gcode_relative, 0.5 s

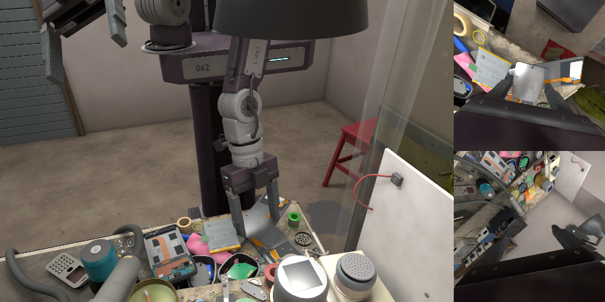R 423 -327 394, 86 6 -51, 20 88 43, 110. L 461 -66 18, 25 8 -97, -30 95 0, 80. Camera 909 -226 504, -83 18 -53, 24 97 -4

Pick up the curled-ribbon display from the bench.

T2 G91 G1 X0.2 Y-0.6 Z-0.2 A0.1 B0.1 C0.0 S62.0
